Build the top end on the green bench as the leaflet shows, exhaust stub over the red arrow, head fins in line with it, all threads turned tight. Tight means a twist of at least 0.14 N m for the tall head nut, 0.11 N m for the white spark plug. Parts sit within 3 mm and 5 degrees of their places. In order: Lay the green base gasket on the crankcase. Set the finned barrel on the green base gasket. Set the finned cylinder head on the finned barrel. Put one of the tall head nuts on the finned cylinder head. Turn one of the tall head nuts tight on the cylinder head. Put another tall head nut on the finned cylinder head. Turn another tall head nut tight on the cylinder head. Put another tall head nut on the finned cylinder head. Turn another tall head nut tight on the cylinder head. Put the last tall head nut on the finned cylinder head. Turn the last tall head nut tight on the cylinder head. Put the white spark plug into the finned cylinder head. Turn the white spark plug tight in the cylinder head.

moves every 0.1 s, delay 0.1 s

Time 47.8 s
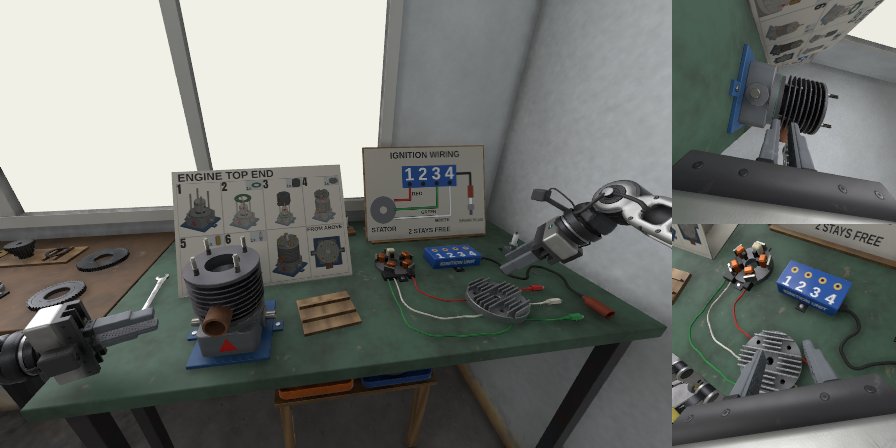C524 R594581373456581538565500576052e612541280 L423579333590500544500400500013e387587238 E494524

hold
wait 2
R500502500500503501500
R501505499500507501500
R502509497500512500500
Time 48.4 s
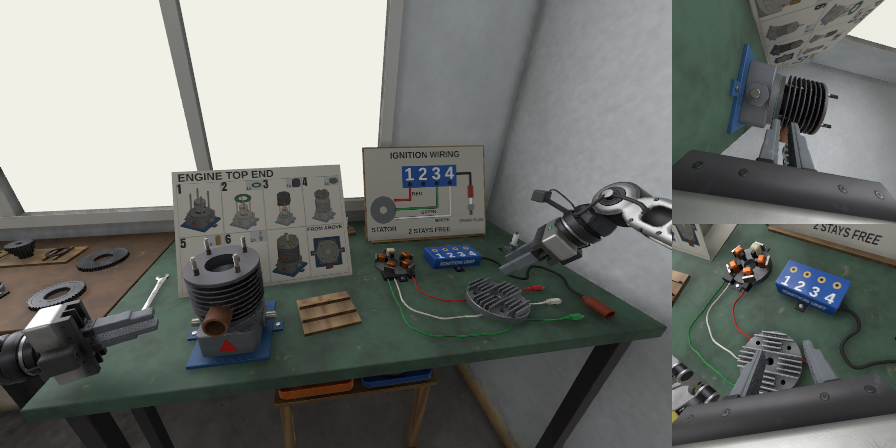C524 R594581373456581540567500574052e613541280 L423580333590500544500400500013e387587238 E494524

R503512496500515500500
R504513496500517500500
R504514495500517500500
R502516496500514500500
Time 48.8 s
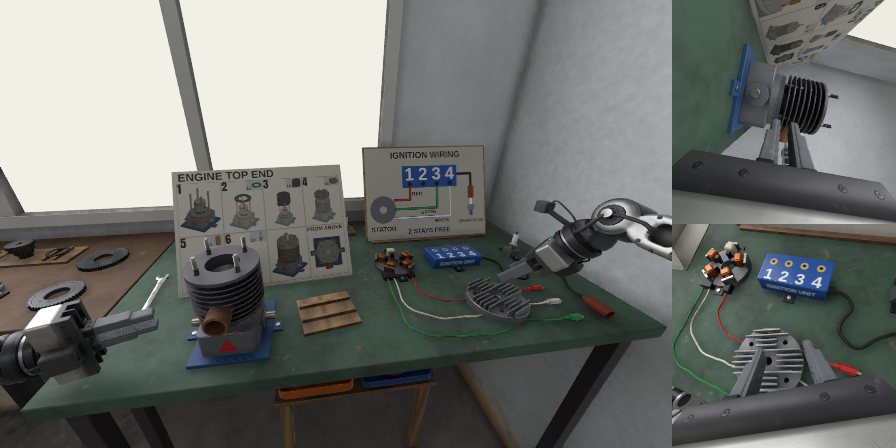C524 R596586371466581548582500557052e617542273 L423579333590500544500400500013e387587238 E494524

R502519497500510500500
R501519499500505500500
R501515500500502500500
R499509500
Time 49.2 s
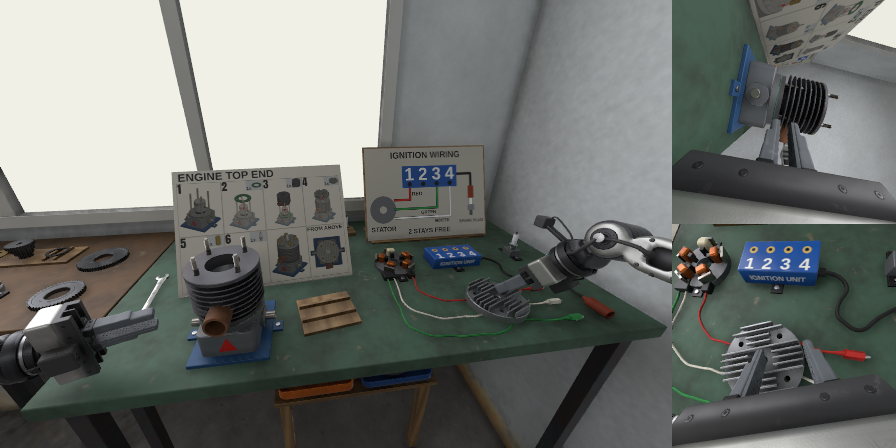C524 R596594370472581552589500547052e618543270 L423579333590500544500400500013e387587238 E494524

hold
hold
R500500500500500500460
R500500500500500500460
R500500500500500500460
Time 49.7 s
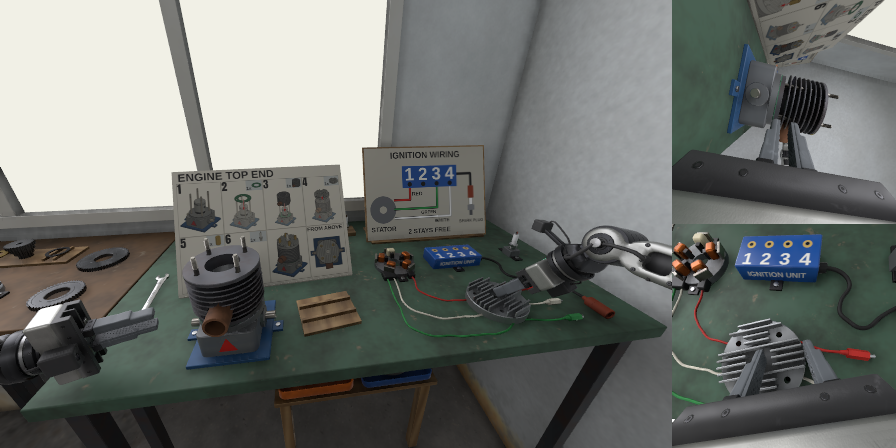C524 R596595370473581552589500546052e618544270 L423579333590500544500400500013e387587238 E494524

R500500500500500500490
R500500500499500500490
R500500500499500500490
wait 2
R500500500500500501510
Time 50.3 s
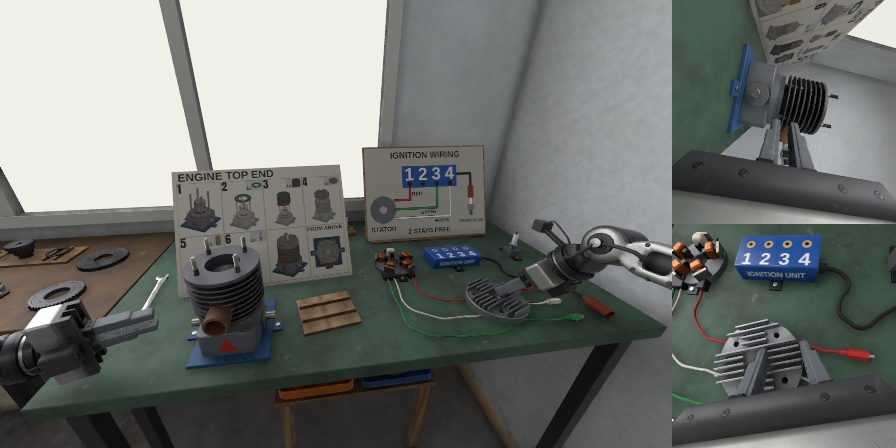C524 R596595370473581552589500546044e618544270 L423579333590500544500400500013e387587238 E494524

R500500500500500501508
hold
hold
R499496500
R500488500
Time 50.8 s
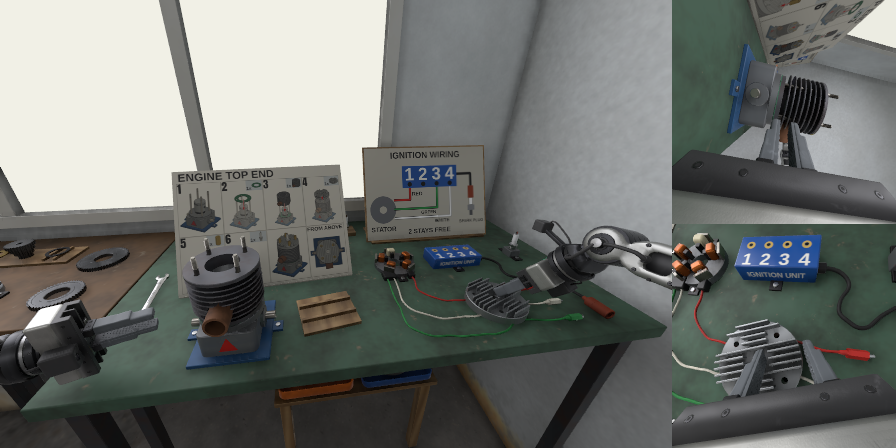C524 R596595370472581552589500546052e618544270 L423579333590500544500400500013e387587238 E494524

R500477500
R500468500
R500468500
R501474499
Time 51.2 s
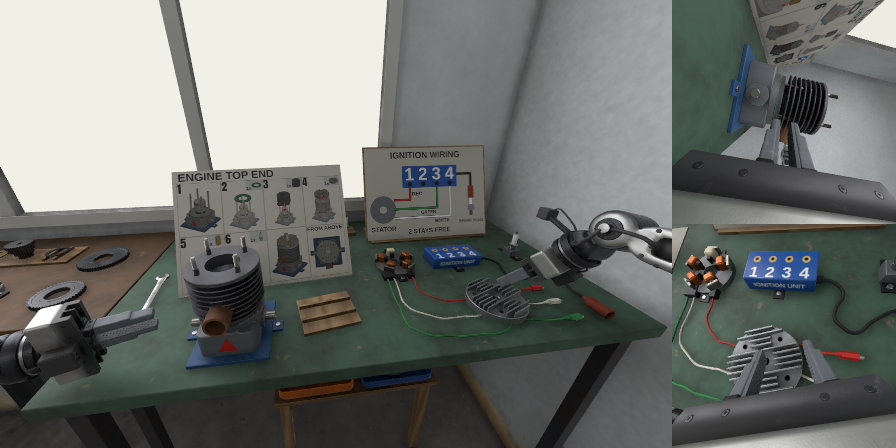C524 R596587370472581552589501546052e619542270 L423579333590500544500400500013e387587238 E494524

R500485500
R500498500
R500505500
hold
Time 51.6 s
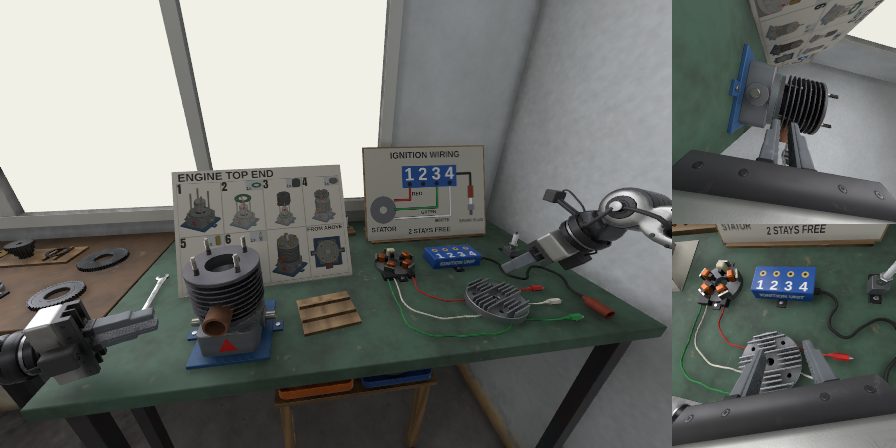C524 R596580370472581552589500546052e619540270 L423579333590500544500400500013e387587238 E494524

R500501500
hold
hold
R499500500499502499500
R499500499497506499500
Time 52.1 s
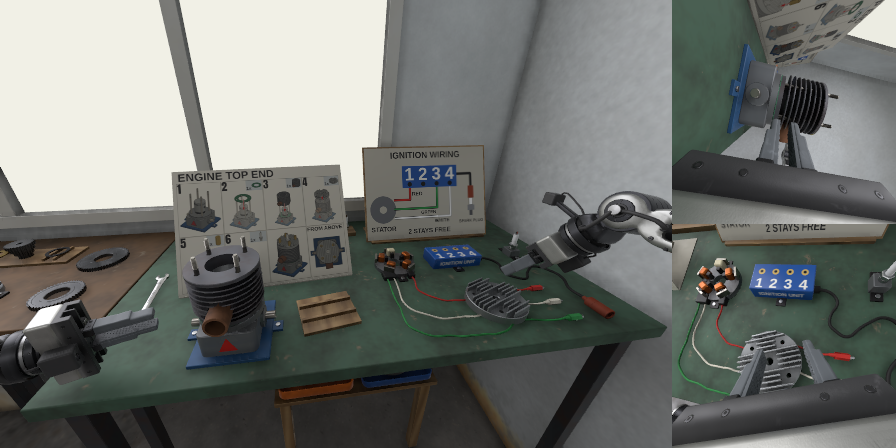C524 R596581370473581552589500546052e619541270 L423579333590500544500400500013e387587238 E494524

R499500497495510500500
R499500496494514500500
R499500495494516500500
R499499495494517500500
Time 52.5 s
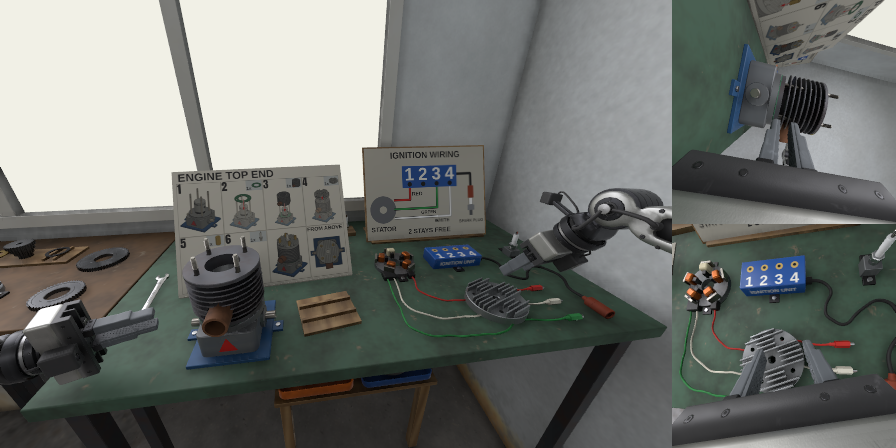C524 R596581369482585550595503530052e618540270 L423579333590500544500400500013e387587238 E494524

R499500495495517499500
R499500495495518499500
R499499495496518499500e498495506
R499499495496518499500e498495505
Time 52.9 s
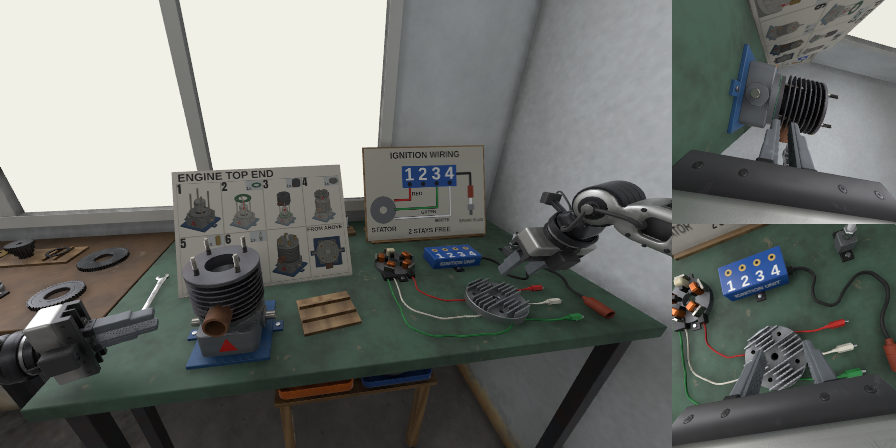C524 R595580367495588547600503505052e618539272 L423580333590500544500400500013e387587238 E494524

R498500495497518499500e497497506
R499500495498518499500e496498506
R499499495498518498500e496497506
R499499495499518498500
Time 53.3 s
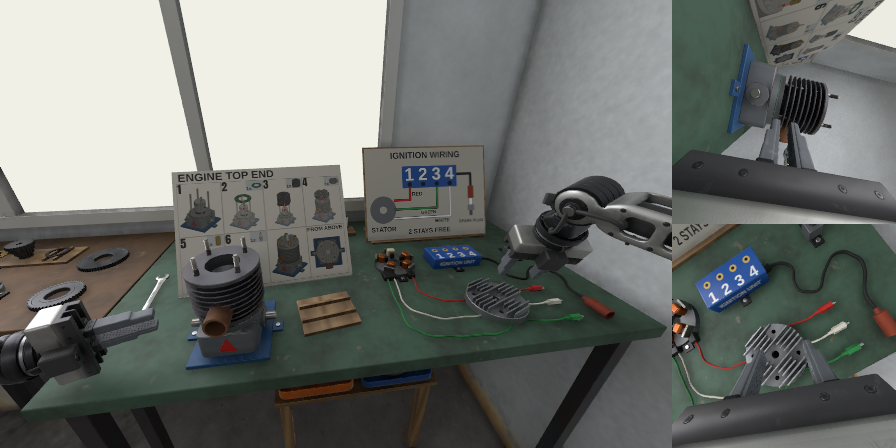C524 R595580364508590543598501478052e617538274 L423580333590500544500400500013e387587238 E494524

R498499495499518498500
R499499495500519498500
R499499495501518498500
R499499495502518497500
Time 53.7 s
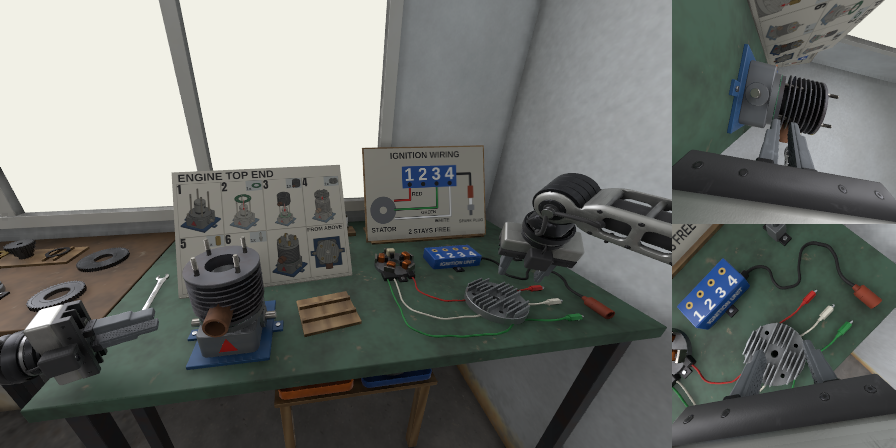C524 R594580362522590538588498453052e615537277 L423580333590500544500400500013e387587238 E494524

R499499495502518497500
R498498495502518497500
R499498494503518497500
R499499495504517496500
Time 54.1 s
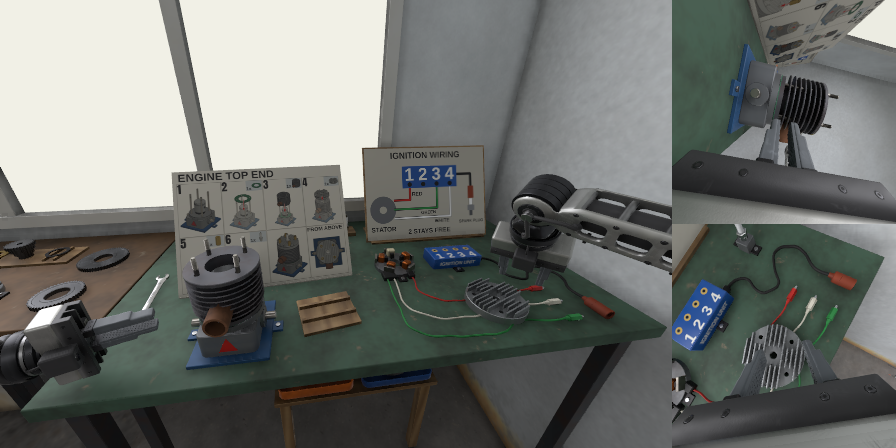C524 R594579360536587533572497431052e612537280 L423580333590500544500400500013e387587238 E494524

R499499495504517496500
R499499495505516496500
R499499496505514497500
R499501497503510498500
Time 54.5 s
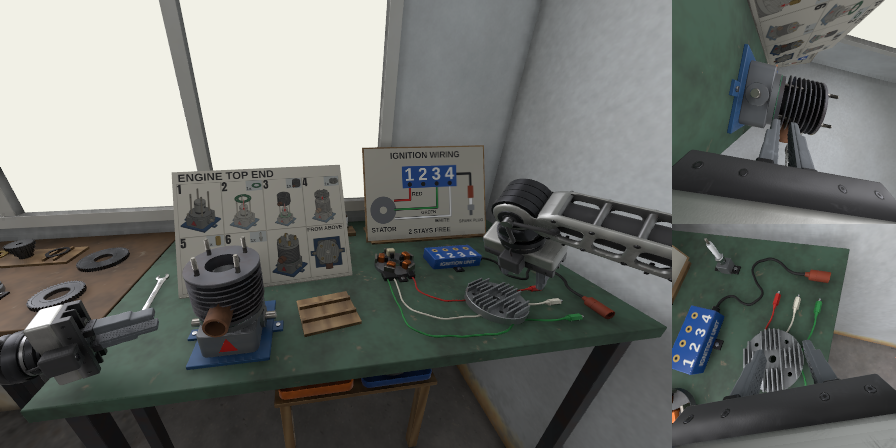C524 R594579358548583529553499415052e610537283 L423580333590500544500400500013e387587238 E494524

R499505498502506499500
R500508498501503499500
hold
R500502501
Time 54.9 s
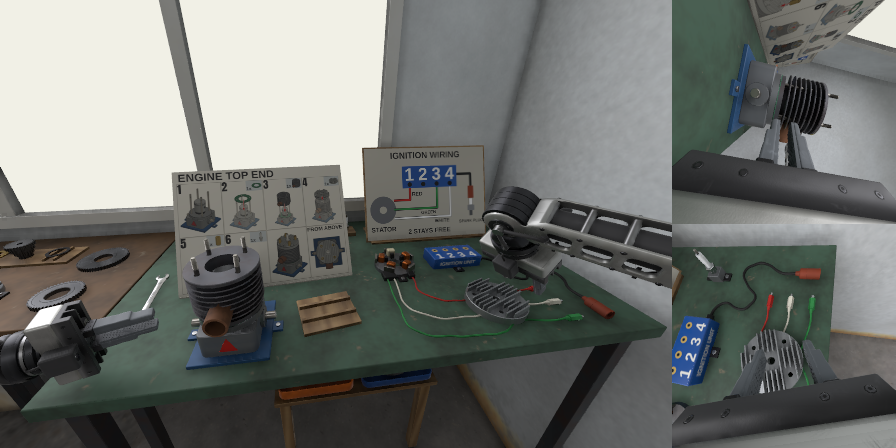C524 R593581357552581527546500411052e609538285 L423580333590500544500400500013e387587238 E494524

hold
R500500500
R500501499
R500509499
R501519500
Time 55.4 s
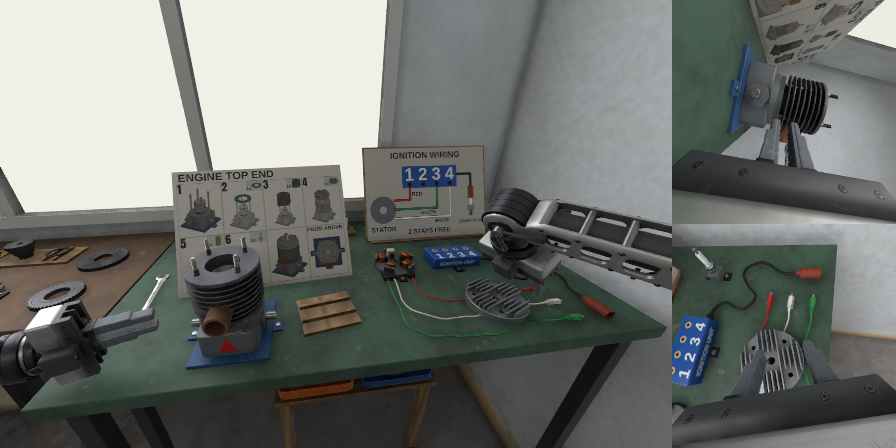C524 R593581357552581527546500411052e608538285 L423580333590500544500400500013e387587238 E494524

R501526500
R501527500
R500523499e499504501
R500517500
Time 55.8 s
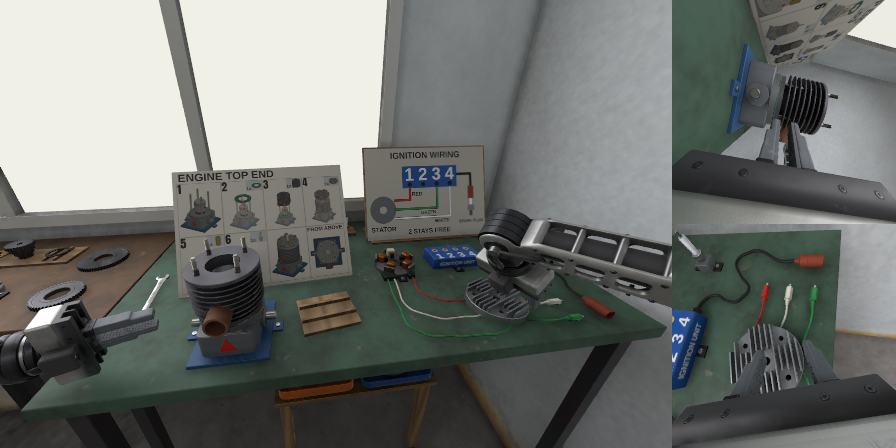C524 R594591357552581527546500411052e608542285 L423580333590500544500400500013e387587238 E494524

R499509500
hold
hold
R500500500499500500460
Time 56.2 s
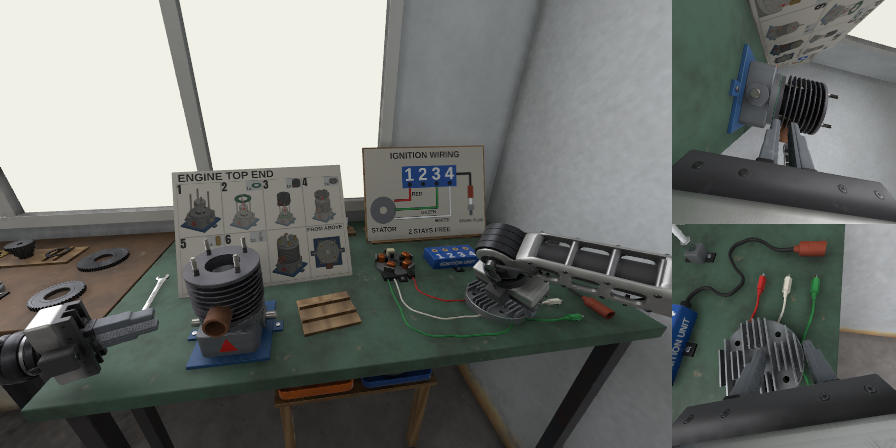C524 R593595357552581527546500411052e608542285 L423580333590500544500400500013e387587238 E494524

R500500500499500500460
R500500500500500500462
hold
hold
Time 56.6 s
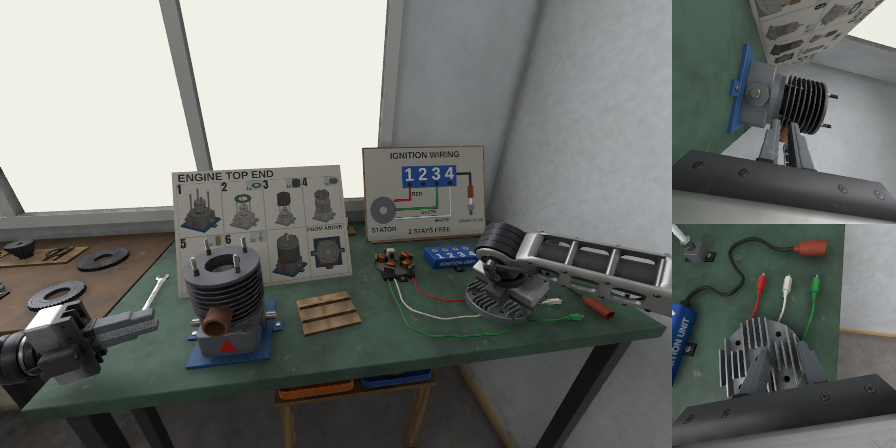C524 R593595357552581527546500411039e608542285 L423580333590500544500400500013e387587238 E494524

hold
R501491500
R499483501
R492477502500498500500
R482476503500495501500
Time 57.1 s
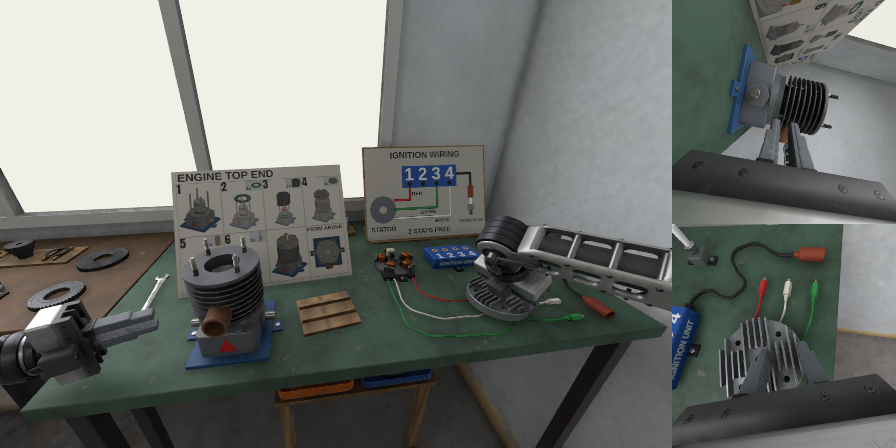C525 R593592357552581526546499411039e608541285 L423580333590500544500400500013e387587238 E494524

R468475506499492502500
R456475508499490502500
R449475508499488502500
R448475507498487503500
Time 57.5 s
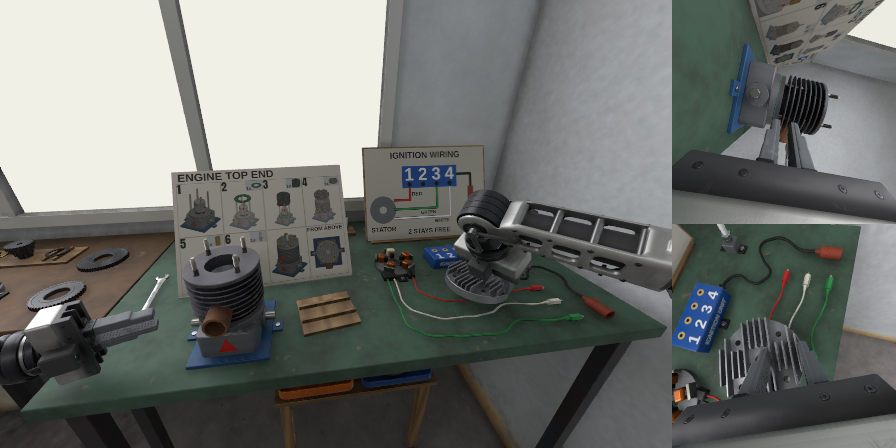C525 R578582360546583530557498418039e604538290 L423580333590500544500400500013e387587238 E494524

R448475507498487503500
R447475507499487502500e474487518
R447474506500487502500e474487516
R447474504500487503500e474486514
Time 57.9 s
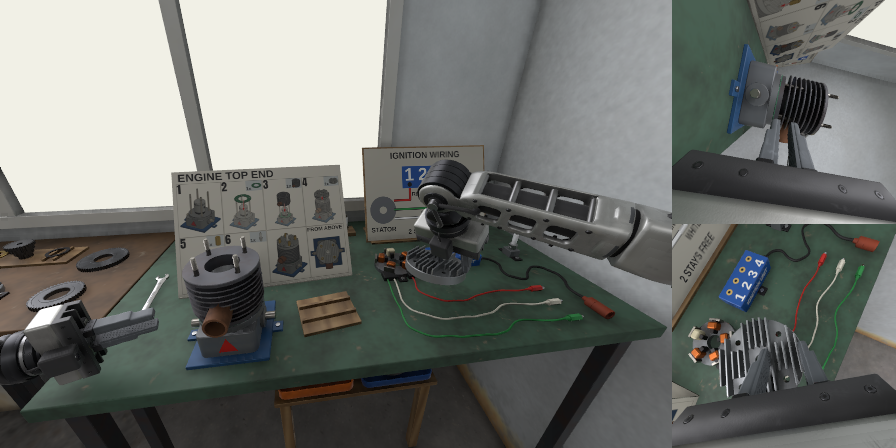C525 R556572363537586536572497431039e593534298 L423580333590500544500400500013e387587238 E494524

R447474502500486502500
R447474501500486502500
R447474499500486502500
R447473498501486502500
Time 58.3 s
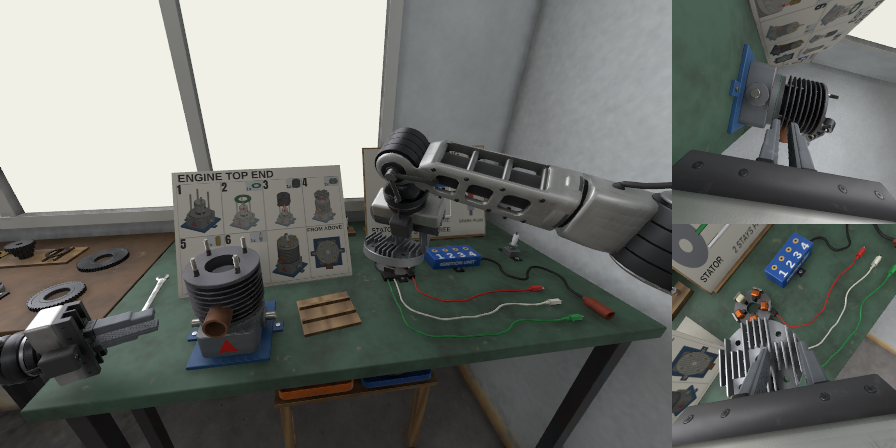C525 R534562364527587541585499447039e581529304 L423580333590500544500400500013e387587238 E494524

R447473495502486501500
R448473494503487501500
R448473493503487502500
R448473491503486502500
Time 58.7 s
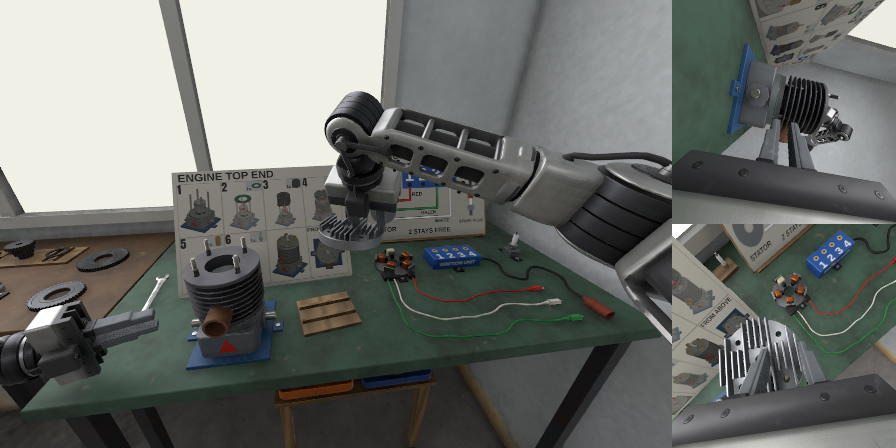C525 R511551362517587547594500465039e567523307 L423580333590500544500400500013e387587238 E494524

R448473489503486501500
R448474488504486501500
R448476487504486501500
R448479485503486500500
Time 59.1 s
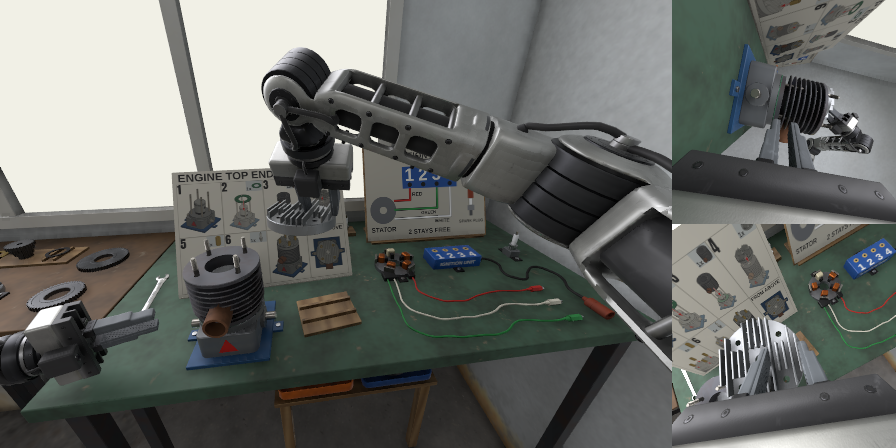C525 R489540358506585553599502485039e553517307 L423580333590500544500400500013e387587238 E494524

R448485484503487500500
R448491483504487500500
R455496485503489499500
R464501488503491500500
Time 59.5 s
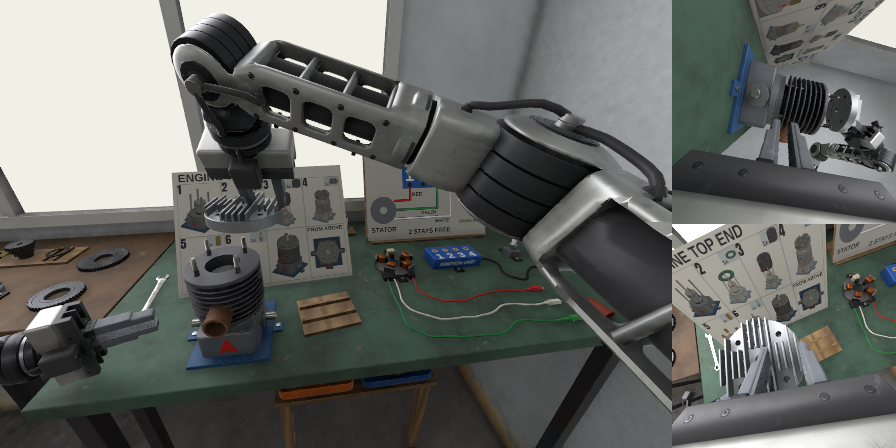C525 R467536351497582557600501505039e537513304 L423580333590500544500400500013e387587238 E494524

R477508492502494500500
R487514495501496500500
R495516498
R498514499
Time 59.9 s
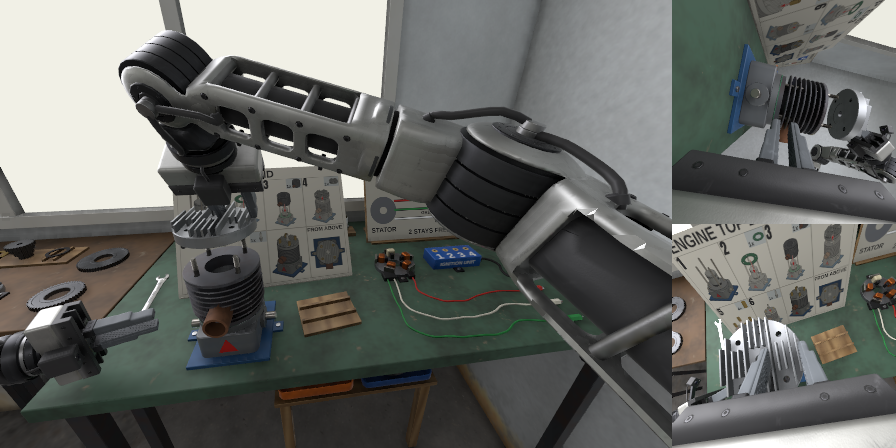C525 R458540348493581558599499513039e530514303 L423580333590500544500400500013e387587238 E494524

R500507499
R501501499
hold
R500498500501500502500
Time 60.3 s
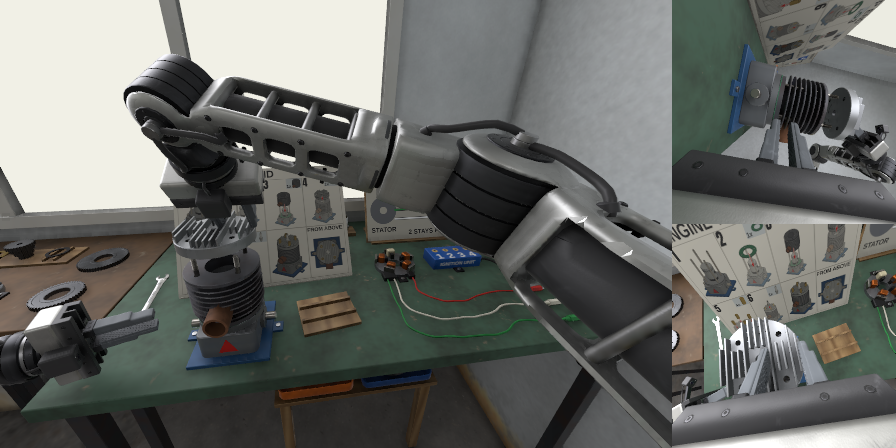C525 R458543348493581558599499513039e530516304 L423580333590500544500400500013e387587238 E494524

hold
R500498499500500501500
R500499499
R500502499
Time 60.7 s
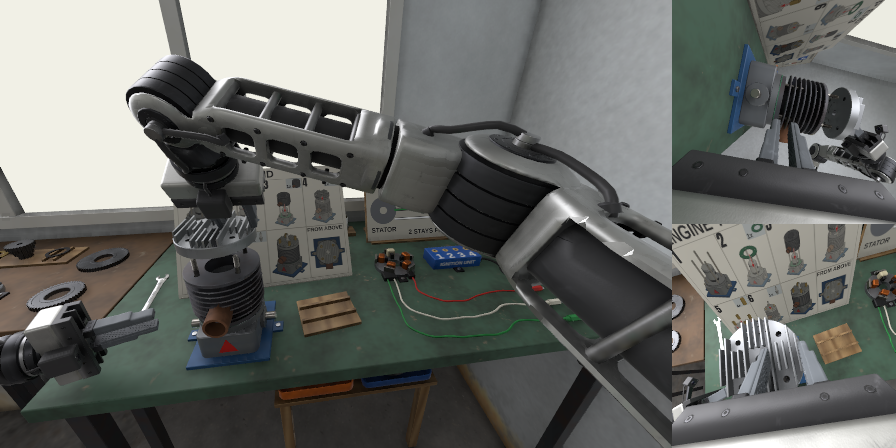C525 R458543348492581558599500513039e531516304 L423580333590500544500400500013e387587238 E494524

R500506499
R500506499
R500504499
R500504499
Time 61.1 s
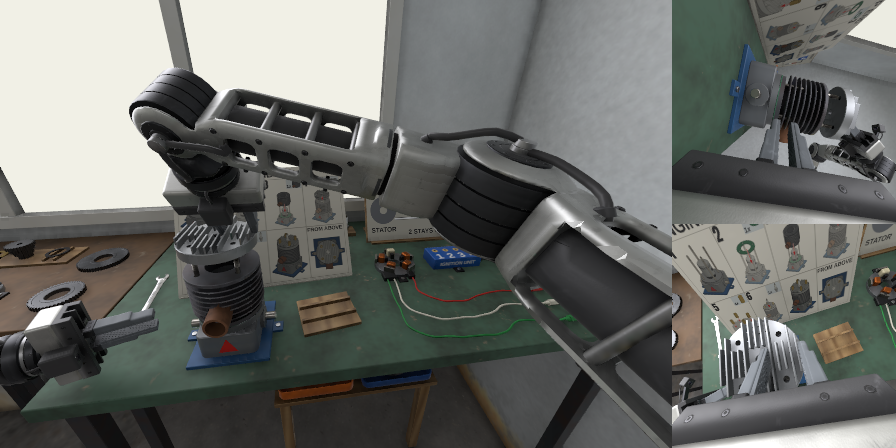C525 R458546348493581558599500513039e531518304 L423580333590500544500400500013e387587238 E494524

R500505499
hold
hold
hold
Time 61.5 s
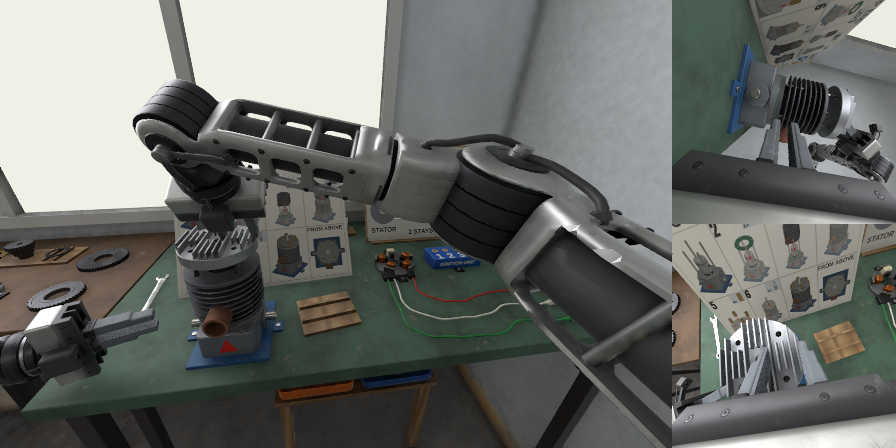C525 R458548348492581558599500513039e532519305 L423580333590500544500400500013e387587238 E494524

hold
R500502499
R500507499
R500509499
R500508500
R500506500
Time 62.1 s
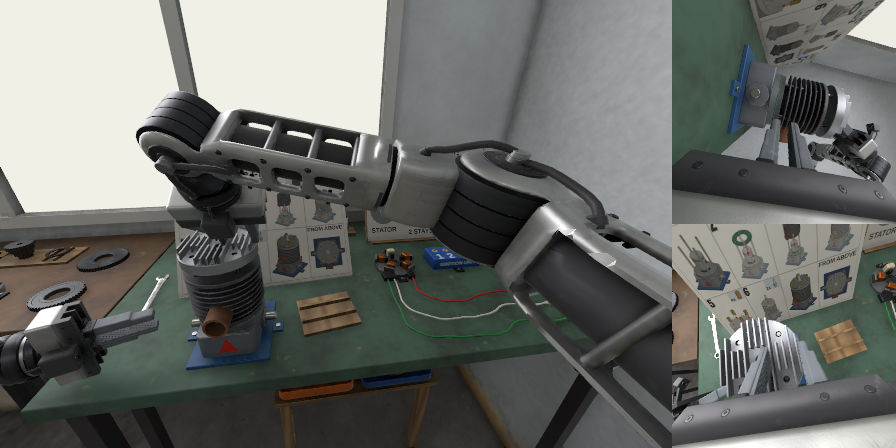C525 R458551348492581558599500513039e532520305 L423580333590500544500400500013e387587238 E494524

R500506500500501501500
R500505499
R500505499
hold
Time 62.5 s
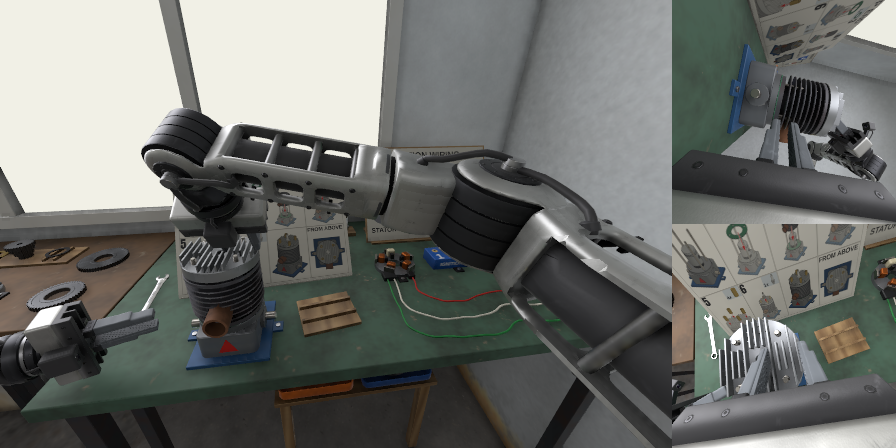C525 R458554348493581558599500512039e532522306 L423580333590500544500400500013e387587238 E494524

hold
hold
R500499500
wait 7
R500500500500500500510
hold
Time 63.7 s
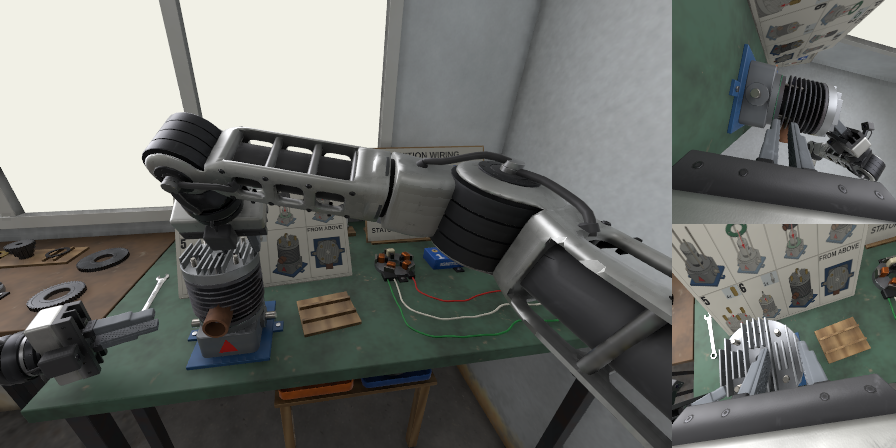C525 R458555348493581558599500512039e532522306 L423580333590500544500400500013e387587238 E494524

R500499499
R500493500
R500484500
R500475499
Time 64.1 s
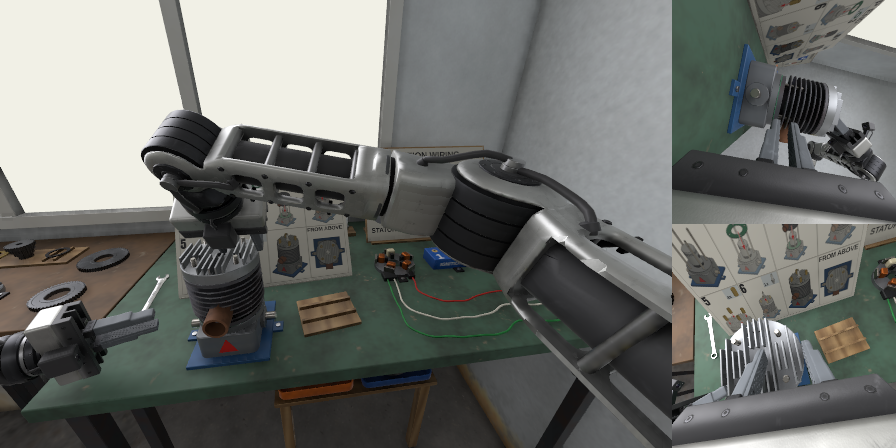C525 R458553348493581558599500512049e532521306 L423580333590500544500400500013e387587238 E494524

R500471500
R500475500
R499484500
R500493500
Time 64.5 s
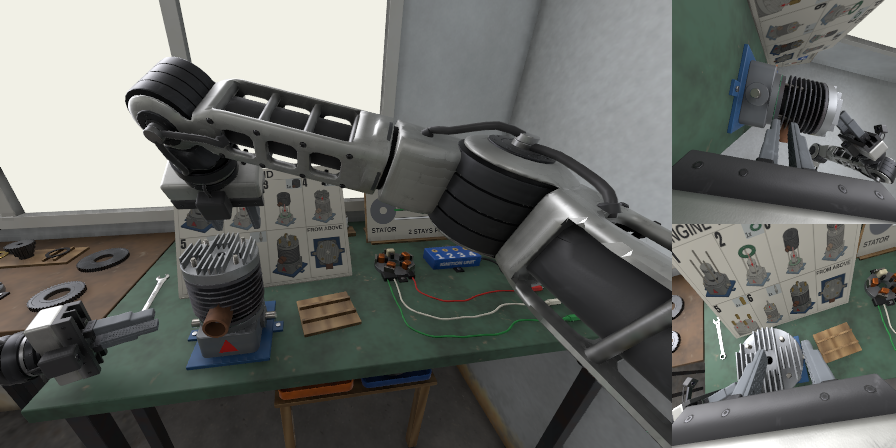C524 R458543348493581558599500512049e531516304 L423580333590500544500400500013e387587238 E494524

hold
hold
hold
R500498500 L500498500
R500493500e500493500 L500493500e500493500
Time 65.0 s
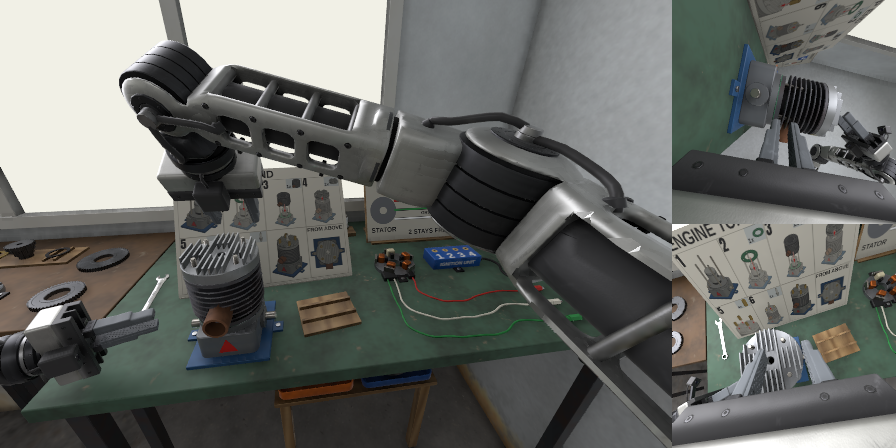C524 R458541348493581558599500512049e530515303 L423580333590500544500400500013e387587238 E494524

R500485500e500485500 L500486500e500485500
R500479500e500480500 L500479500e500479500
R500475500e499477499 L500475500e499477500
R500474500e499476499 L500473500e498477500
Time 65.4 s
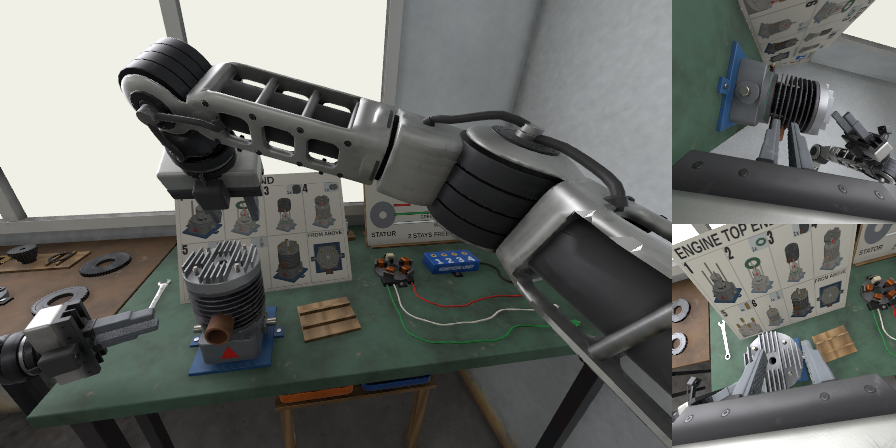C524 R458540348493581558599500512049e530515303 L423579333590500544500400500013e387587238 E494524

R500478500e500478500 L500478500e499479500
R500481500e500480500 L500481500e500480500
R500481500e500481500 L500481500e501480500
R500478500e500479500 L500478500e500479500
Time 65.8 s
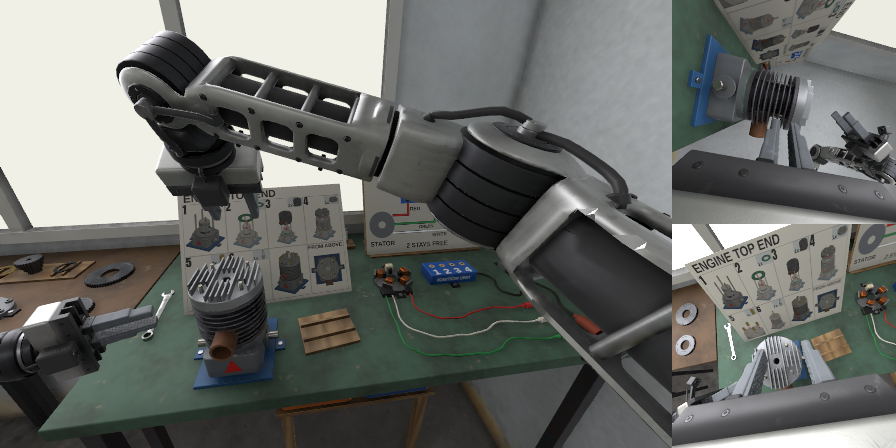C524 R458539348493581558599500512049e530514303 L423578333590500544500400500013e386586238 E494524

R500479500e500479500 L500479500e500479499
R500480500e500479500 L500479500e500479499
R500480500e500479500 L500480500e500480499
R500480500e500480500 L500480500e500480500
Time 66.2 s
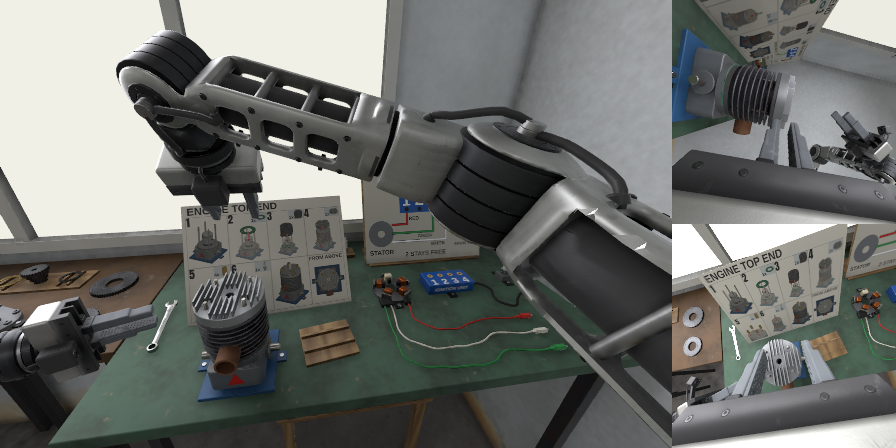C524 R458539348493581558599500512049e530514303 L423578333590500544500400500013e386586238 E494524

R500481500e500481501 L500482500e501481500
R500486500e501483502 L500486500e502482499
R500493500e501490502 L500493500e502489499
hold
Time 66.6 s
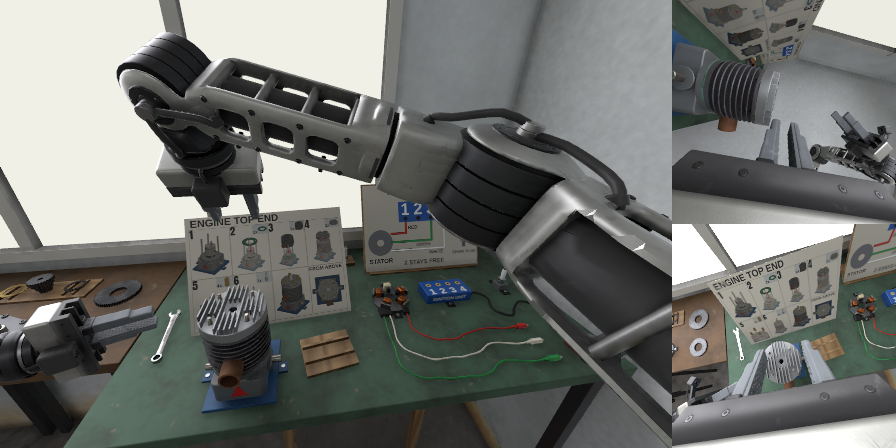C524 R458540348493581558599500512049e530515303 L423579333590500544500400500013e387587238 E494524

hold
hold
hold
hold
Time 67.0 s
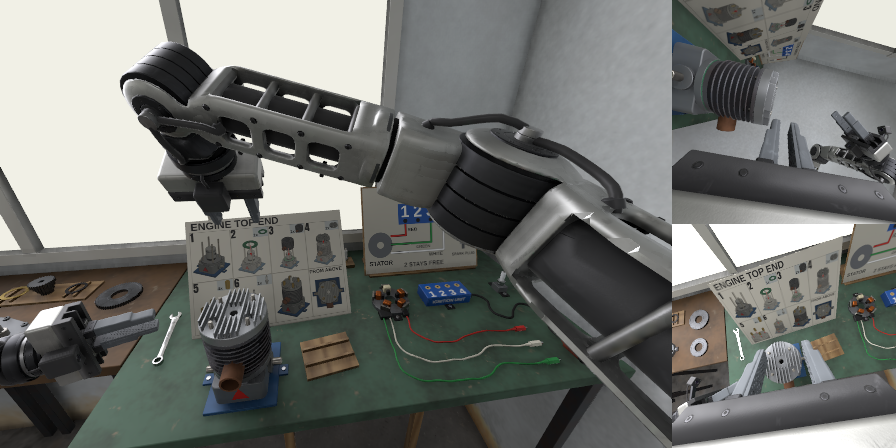C525 R458541348493581558599500512049e530515303 L423580333590500544500400500013e387587238 E494524

B501500502
B502500506
L500500500 B503500512
B505500519
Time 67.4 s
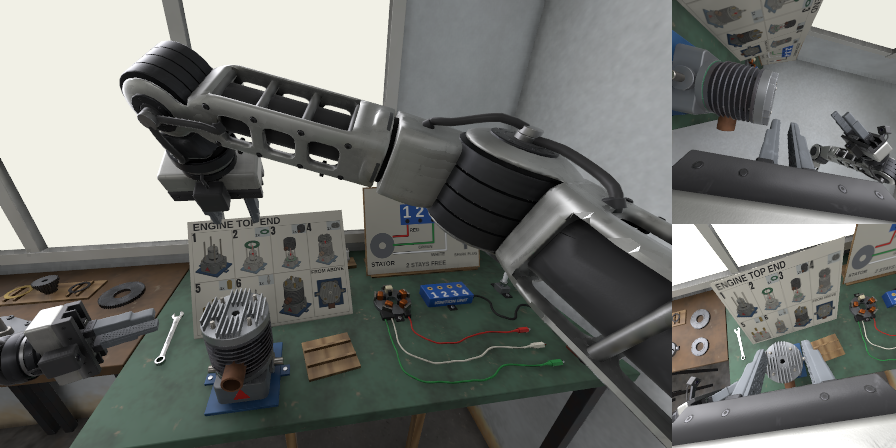C524 R458541348493581558599500512049e531515303 L423580333590500544500400500013e387587238 E494524

B507500525
R499500500 B509500530
L499500500 B510500536
R499500500 B512501542
